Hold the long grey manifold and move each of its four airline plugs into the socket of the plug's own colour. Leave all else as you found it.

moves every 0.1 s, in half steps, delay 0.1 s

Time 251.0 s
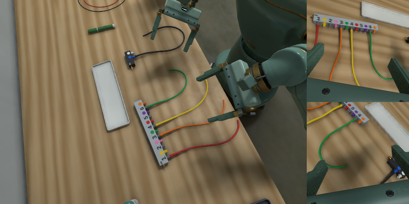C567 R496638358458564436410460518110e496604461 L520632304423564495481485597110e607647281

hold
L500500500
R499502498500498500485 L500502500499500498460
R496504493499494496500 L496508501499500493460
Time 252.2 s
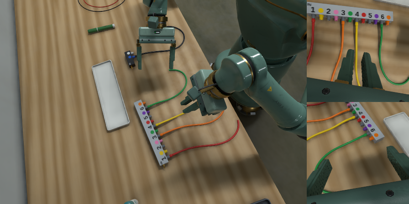C567 R482647337496567426402483491095e490623448 L504645302452587495478493597014e587638289

R460528434496478483500 L448538492499500474500
R463532437494478481500 L454546492498500473500
R466536442494480481500 L459550492498502476500
R482532460494484487500 L475544495499500483500
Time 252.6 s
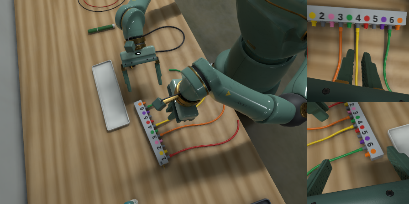C567 R473654324518564425403497475095e495632429 L494655300470595495478498598014e574636299

R498524476496490493500 L490530498498500491500
R502510490497496497500 L498514501497500497500
hold
R500498503500500500500
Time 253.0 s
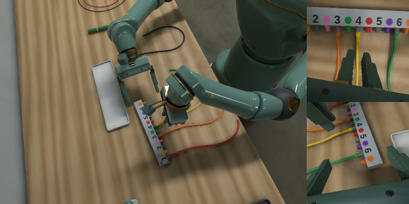C567 R473658320524561425405500470095e498634422 L492659300475597494478500598014e571637301

R501498502 L500498500500500500500
hold
hold
hold
hold
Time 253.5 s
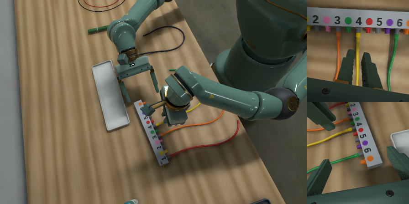C567 R473658320524562425405500470095e498634422 L492659300475597494478500598014e571637301

R501496502
L503496503
hold
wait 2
R496514501500500500486
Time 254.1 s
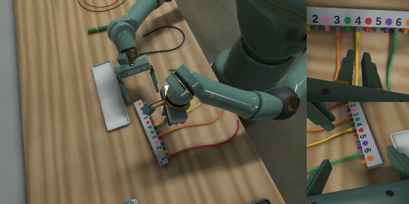C567 R472657321524562425405500470095e498634422 L492659300475597494478500598014e571636301

R492530499500498500500
R494534500
R500528500
R501522502
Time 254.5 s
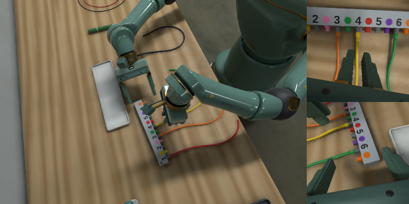C567 R471663320525562425405500469081e498638421 L492659300475597494478500598014e571636301

R500518500
R500512500
R501506502
R501500502
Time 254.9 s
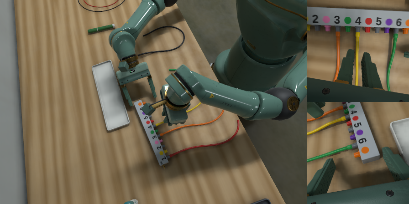C567 R471667320525562425405500469081e498639421 L492659300475597494478500598014e571636301

hold
R503498500500500500460
R501498502500500500460
R501498502500500500460
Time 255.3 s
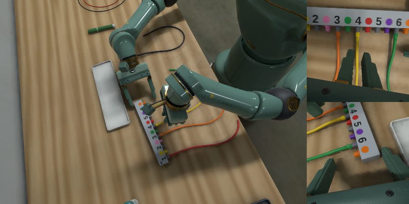C567 R471667320525562425405500469048e498639421 L492659300475597494478500598014e571636301

R501498502500500500460
hold
hold
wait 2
R507496515500504500500 L502500506500502500500
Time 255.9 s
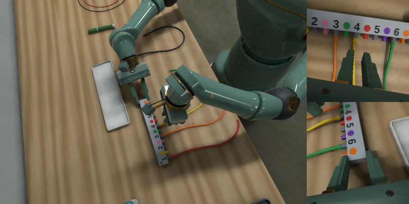C567 R471667320525562425405500469029e498639421 L492659300475597494478500598014e571636301

R513494531500510500500 L503502513500506500500
R520494548500514500500 L504504520500510500500
R526494559500516500500 L507506523501512502500
R527496563500516500500 L508506525501512502500
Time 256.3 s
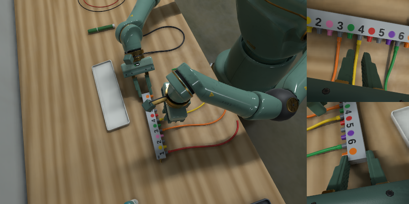C567 R475667329515562423402500480029e490640439 L493660304474597496484500599014e572638301

R529496565499516498500 L508508525500512500500
R530498563499514498500 L506506526500512500500
R529498562499514498500 L507506523500510500500
R522498547499512498500 L506504516500508500500
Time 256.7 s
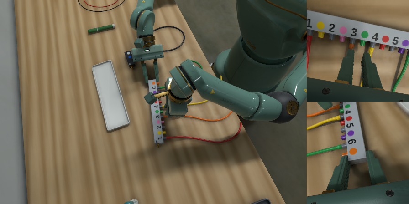C567 R481667343505561421400500493029e487639458 L494662309474596498493500600014e573640300

R513500528500506500515 L505502512
R508500512500502500500 L502502506502502499500
hold
hold
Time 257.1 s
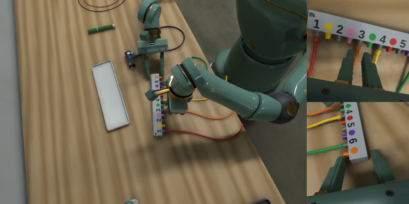C567 R483667347503561421400500496044e487638462 L495663311474597499495499600014e573641300

R500496500
R500482500
R502470499500500500508
R504476483503500500500
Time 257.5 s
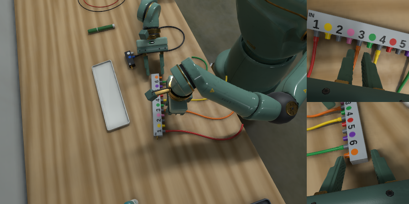C567 R483664347503561421400500496049e487637461 L494663311474597499495499600014e573641300

R507488465506500500500 L501500502
R509494445506500500500 L500504500
R508496433506500500500
R510498428508502501500 L503502500
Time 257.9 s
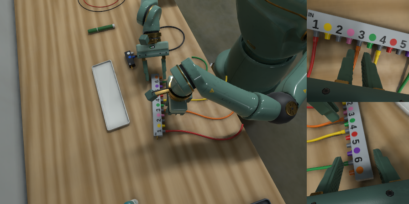C567 R484662336504565424400500496052e488634449 L494663311474597499495499600014e573641300

R511500430508502501500 L503502500
R508500448 L501502502
R505500469501500502500
R501500486
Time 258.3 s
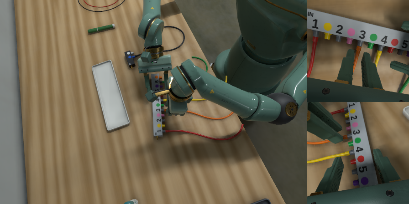C567 R485663324503568427400500496052e492633436 L494664311474597499495499600014e573642300

hold
R500498500500502500500
R501498502
hold
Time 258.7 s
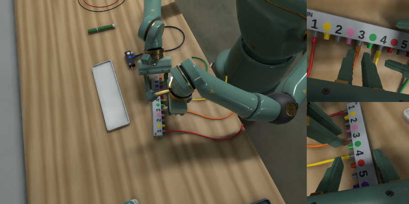C567 R485663323502568427400500497052e492632435 L494664311474597499495499600014e573642300

R501500502 L501500502
R499508498 L500508500500500503500
R497516497501498502500 L499516498
R499520498 L499520498
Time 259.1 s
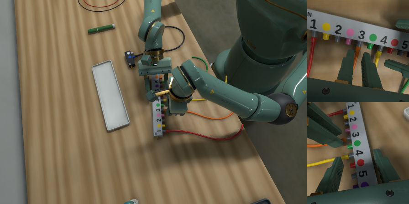C567 R485665323503568427400500496052e492633434 L494666310473596499495499600014e573644300

R500518500 L500518500
R501512502 L501510502
L503504500
R501500502
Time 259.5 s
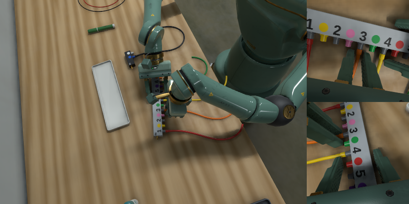C567 R485668323503569427400500496052e492635434 L494669310473596499495499600014e574646299

L501500502
R500498500500500500460 L501498502500500500486
R500498500500500500460 L501498502
R503498500500500500460
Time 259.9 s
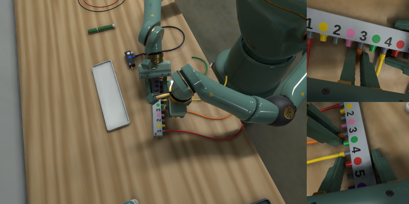C567 R484668323503569427400500496040e492635434 L494669310473596499495499600006e574646299

R501498502500500500490
R501498502500500500490
R498498501498504501490e500492503 L504498502
R496496501498506501500 L508498501
R491496502498508501500 L513500502
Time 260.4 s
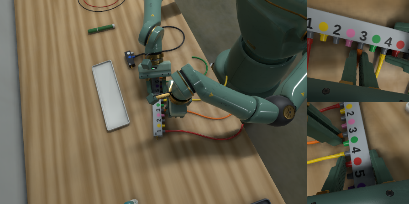C567 R485668323502568427400499497040e492634434 L494669310473596499495499600006e574646299

R488498502500508503500 L517500501
L520500502
R497498500498502501500 L518498500
R506498500499496498500 L513498502
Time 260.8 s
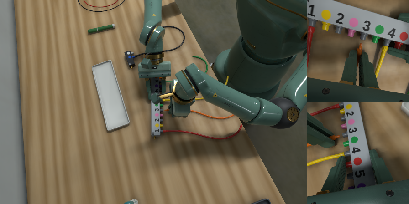C567 R483668323499568427400499500040e492634435 L498669311473596499495499600006e577646297

R510498499500492497500 L507498502
R507498499499494498500 L504498502
hold
hold
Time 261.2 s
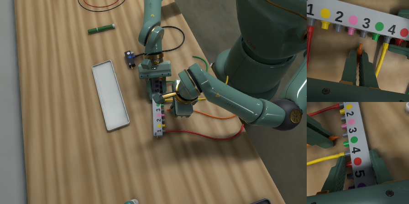C567 R484668323503568427400500496040e492634434 L499669311473596499495499600006e577646296

hold
R501498502500500500512
hold
hold
hold
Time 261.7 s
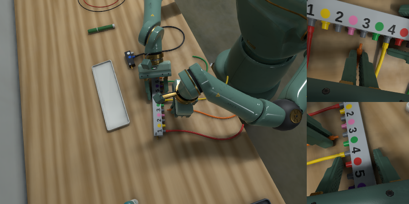C567 R484668323503569427400500496052e492634434 L499669311473596499495499600006e577646296

R501490502 L503488500
R501474502 L503472500
R501468510497500500492 L503468513
R501476526494500500500 L501478538502500499500
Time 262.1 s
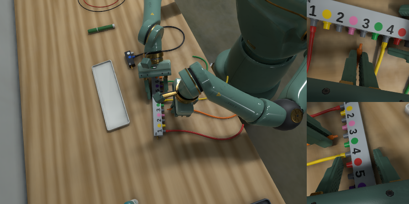C567 R484665323503568427400500496047e492632435 L499666311473596500495499600006e577643296

R496488545492500499500 L498488565504500499500
R494492560489500499500 L497492589506502500500
R494494570487500500500 L496494603506502500500
R494498573484500500500 L496498606506500500500
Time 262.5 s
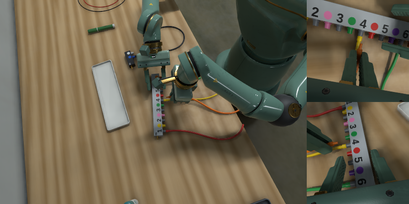C567 R483662334503563422400500497044e488635450 L498663326473596502496496600006e572641301

R495502562487500498500 L497504589507500499500
R497502542492498499500 L499504561506500500500
R501502523 L500502534
R502500509
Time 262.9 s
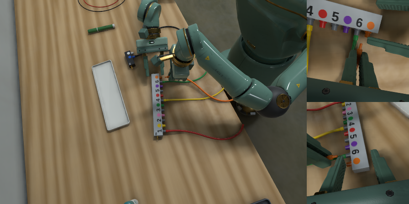C567 R483663345503556417400500496044e487639462 L498664343473596506495493600006e568640305

hold
hold
hold
R501506502 L500506500502500499500
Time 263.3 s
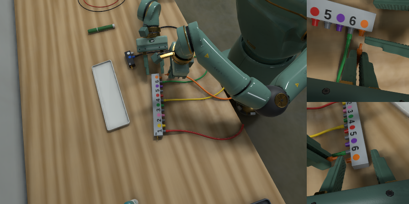C567 R483663346503556417400500496044e487639463 L498664344473596506495492600006e568640305

R498516501499500498500 L497516500503500500500
R498520501 L494518500
R500514500 L496514501
R503508500 L496506501
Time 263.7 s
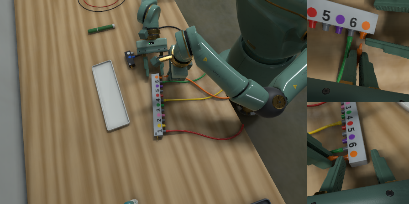C567 R482667346504556417400500496044e487641463 L496668344473596507495491599006e568643305

L496502501
hold
L501500502
R501498502500500500460
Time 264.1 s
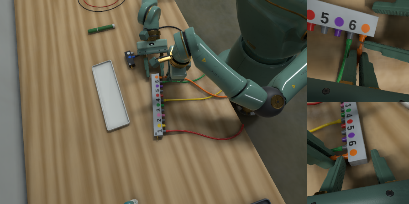C567 R482667346504556417400500496044e487641463 L496668344473596507495491599006e567644306

R501498502500500500460
R501498502500500500470
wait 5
L500500500
L500502500
L497502500
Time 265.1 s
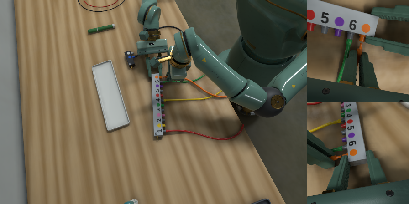C567 R482667346504556417400500496029e487641463 L496669344473596507495491599006e567644306

R503498500 L493498501
L491498502
R507500499500498500500 L490496501
R510500499500496497500 L486496499
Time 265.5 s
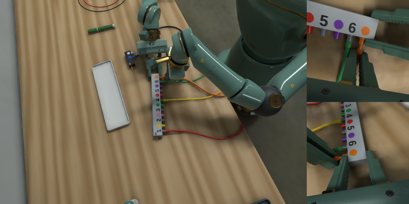C567 R482667346503556417400500496029e487641463 L494669344474596507495491599006e566644307

R513500500 L483496499
R517500499500494497500 L483496499
R520500499 L486496499
R520500499499494496500
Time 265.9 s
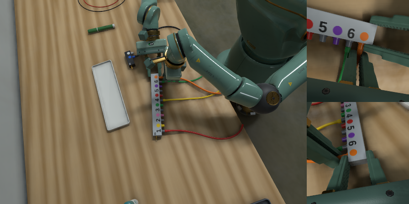C567 R481667346503556417400501496029e487641463 L492669344475597508496491599006e565643309

L494496500
R516500500500496500500 L503498500
R510498499500498503500 L511498501e506512492
R504498499500500503500 L511498501
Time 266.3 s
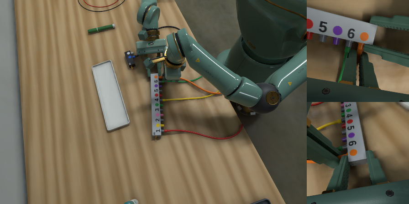C567 R482667346503556417400500496029e487641463 L492669344474596507495491600006e565645308

hold
hold
L504498502502500499510
L504498502500500500504
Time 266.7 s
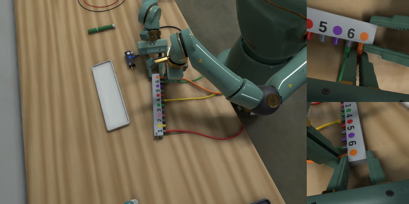C567 R483667346503556417400500496029e487641463 L493669344473596507495491599006e566645308

hold
hold
L501496502
R501498502500500500500 L507482502
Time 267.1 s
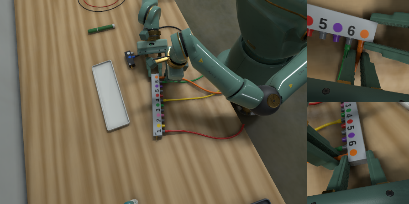C567 R482667346503556417400500496029e487641463 L493669344473596507495491599010e566645308

R503498500 L513468500
L508470488494500500500
L498482476489500499500
L493494477489500499500
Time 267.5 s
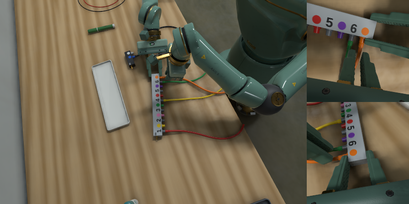C567 R482667346503556417400500497029e487641463 L494664341473596503495495600010e566640307

R501500502 L496500480490500498500
hold
L500498497
hold
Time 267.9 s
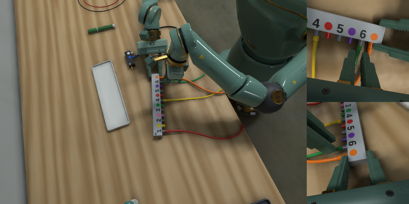C567 R482667346503556417400500497029e487641463 L494664339474597499495499600010e566639307

hold
L498508501498500501500
L497518503498502501500
L498520501
L500518500
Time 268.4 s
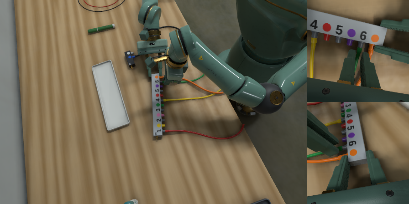C567 R482667346503556417400500497029e487641463 L493667339474597499496500600010e566642307

L501512502
L501506502
hold
hold
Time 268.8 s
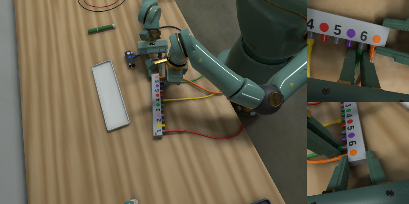C567 R482667346503556417400500496029e487641463 L493669339474597499496500600010e566643307

L500498500500500500490
hold
hold
hold
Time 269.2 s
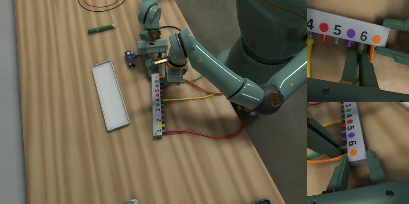C567 R482667346503556417400500497029e487641463 L493669339474597499496500600006e566643307

hold
R498498501 L504498502
R496498501501502502500 L508500504
R493498501500504503500 L513500502
R490498501500506503500 L517500501
L520500502
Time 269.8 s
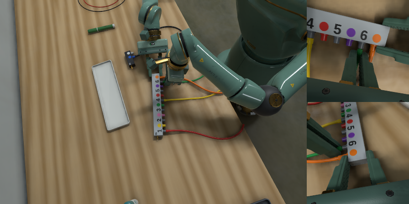C567 R483667346503556417400500496029e487641463 L494669339473596499496500600006e567644306

R497498500500502500500 L520500502
R506498500500496500500 L514498501500500500500
R510498499499496498500 L508498501
L504498502
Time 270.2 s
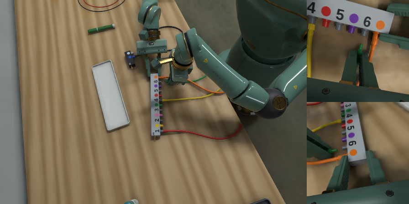C567 R482667346502556417400500497029e487641463 L497669339473596499496500600006e569644304

R504498499500498500500
hold
hold
R501498502500500500515
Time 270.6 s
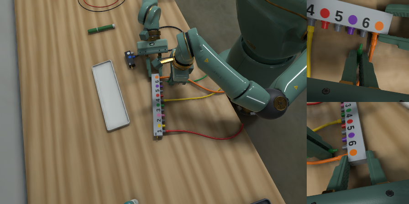C567 R482667346503556417400500496029e487642463 L498669339474596499496500600006e569643304

hold
hold
hold
R501496502 L501496502
R501482502 L503480500
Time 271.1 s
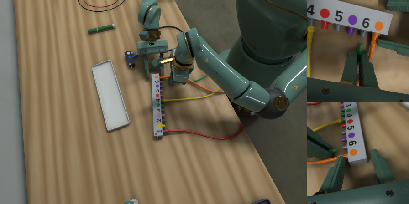C567 R482667346503556417400500496044e487641463 L498669339474596499496500600006e569643304

R502470499500500500508e499478496 L503466497
R504474483503500500500 L503472482
R506486464506500500500 L503486463499500498500
R506494445506500500500 L505492441
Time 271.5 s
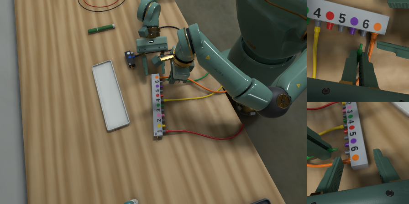C567 R483662343503557418400500496052e487637458 L498664336474596499496500600006e570640303

R510494434508500501500 L506492427
R510498428508502501500 L505496422
R509502430508502501500 L505502425
R506506448507502502500 L503504445
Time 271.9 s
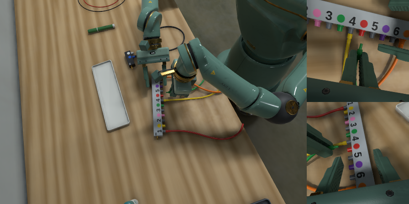C567 R484662329503562422400501496052e490635441 L499663321474597499496500600006e574641298

R505504469504502502500 L503502466
R502500487 L503498485
hold
L501500502
